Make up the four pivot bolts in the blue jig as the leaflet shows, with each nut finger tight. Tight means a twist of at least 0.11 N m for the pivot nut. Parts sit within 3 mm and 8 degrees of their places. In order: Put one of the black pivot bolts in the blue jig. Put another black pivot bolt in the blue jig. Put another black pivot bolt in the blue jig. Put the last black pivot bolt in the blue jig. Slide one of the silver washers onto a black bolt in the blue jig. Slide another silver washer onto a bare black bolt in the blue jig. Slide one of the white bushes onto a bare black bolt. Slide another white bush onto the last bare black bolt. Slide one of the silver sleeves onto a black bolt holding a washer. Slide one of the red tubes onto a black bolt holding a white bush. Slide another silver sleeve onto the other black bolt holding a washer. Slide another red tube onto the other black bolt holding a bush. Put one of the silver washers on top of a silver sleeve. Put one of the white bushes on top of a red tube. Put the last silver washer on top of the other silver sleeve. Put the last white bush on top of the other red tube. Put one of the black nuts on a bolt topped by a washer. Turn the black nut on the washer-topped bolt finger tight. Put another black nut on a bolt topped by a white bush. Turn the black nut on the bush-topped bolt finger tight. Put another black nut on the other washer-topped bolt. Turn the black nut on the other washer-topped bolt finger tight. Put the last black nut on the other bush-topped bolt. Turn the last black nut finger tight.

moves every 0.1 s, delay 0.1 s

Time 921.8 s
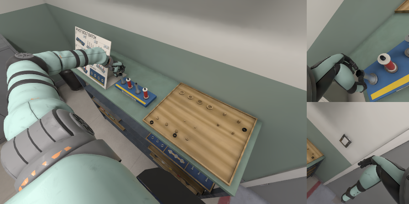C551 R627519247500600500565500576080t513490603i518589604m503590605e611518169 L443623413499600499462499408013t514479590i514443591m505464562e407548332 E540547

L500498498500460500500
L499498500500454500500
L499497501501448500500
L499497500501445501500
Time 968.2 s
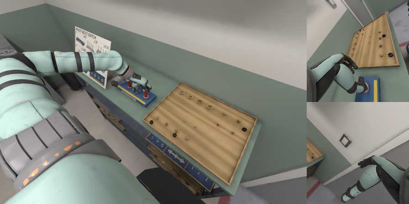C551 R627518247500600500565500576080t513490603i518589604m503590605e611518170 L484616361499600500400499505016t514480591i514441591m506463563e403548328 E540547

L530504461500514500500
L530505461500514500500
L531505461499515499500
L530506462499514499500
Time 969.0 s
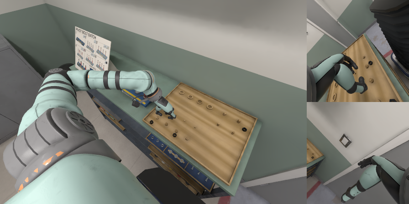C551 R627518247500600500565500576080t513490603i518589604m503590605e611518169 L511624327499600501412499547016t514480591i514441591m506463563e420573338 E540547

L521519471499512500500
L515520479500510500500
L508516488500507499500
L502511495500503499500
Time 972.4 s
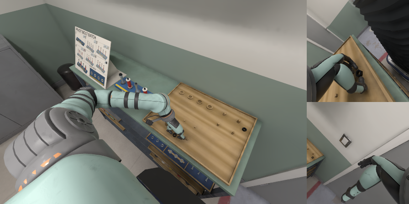C551 R627518247500600500565500576080t513490603i518589604m503590605e611518169 L519644318499600500419500559016t514480591i514441591m506463563e430590335 E540547

hold
Li500505500
Lt500498500i500505500
Li500505500
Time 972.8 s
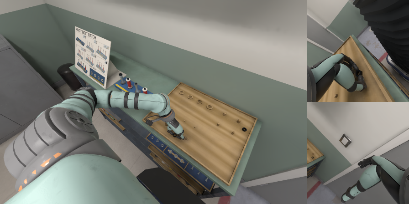C551 R627518247500600500565500576080t513490603i518589604m503590605e611518169 L519644318500600500419500559008t514476591i515447592m506463563e430590335 E540547

Li500501500
Lt500500499i500502499m500500499
Lt501498498i501503498m500500497
hold
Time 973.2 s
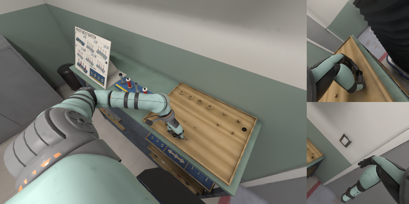C551 R627518247500600500565500576080t513490603i518589604m503590605e611518169 L519644318500600500419500559007t514476591i515449592m506463562e430589335 E540547

Lt501496498i501504498m500500497
Lm500500497
Li500504499
Lm500500497
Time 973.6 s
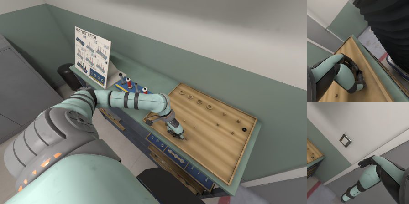C551 R627518247500600500565500576080t513490603i518589604m503590605e611518169 L519644318499600500419500559006t515475590i515449591m506463558e430590335 E540547

L499495500t500497499
L499490500500499500500
L496484505500495500500m500500498
L491480511500490500500
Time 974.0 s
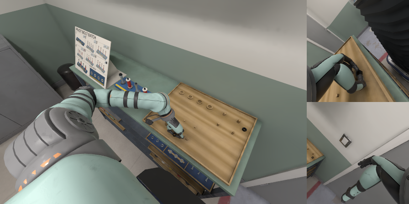C551 R627518247500600500565500576080t513490603i518589604m503590605e611518169 L519641318499600500418500557006t515475590i515449592m506463556e428587336 E540547

L484478519500486500500
L478477526500483500500
L475478530500482500500e471473494
L474480532500482500500
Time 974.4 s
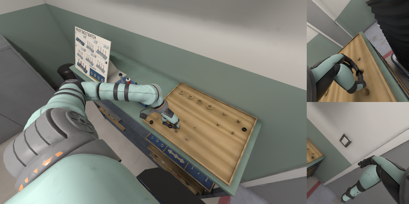C551 R627518247500600500565500576080t513490603i518589604m503590605e611518169 L511631328499600500407500537006t515475590i515449592m506463554e417576335 E540547

L474482532500482500500
L475483532501482500500
L475484533501482500500
L474485533500482500500
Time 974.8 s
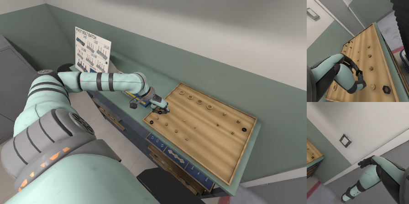C551 R627519247500600500565500576080t513490603i518589604m503590605e611518169 L500624343500600500400500509006t515475590i515449592m506463554e407561332 E540547

L474485533500482500500
L473486533500482500500
L473487534501482500500
L473488534501482501500
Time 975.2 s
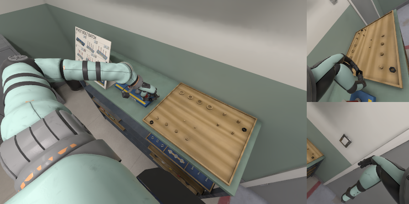C551 R627519247500600500565500576080t513490603i518589604m503590605e611518169 L489618359500600500402500481006t515475590i515449592m506463554e403546328 E540547

L473488533500482501500
L473489534500481500500
L473490534501481500500
L473491534501482500500
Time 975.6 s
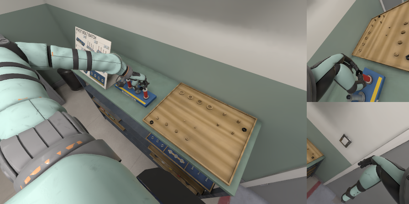C551 R627519247500600500565500576080t513490603i518589604m503590605e611518169 L477614374500600499411500454006t515475590i515449592m506463554e404534327 E540547

L472493535501482501500t499497499i501505497
L472495534500482501500
L472498534500482500500
L473503533501482500500
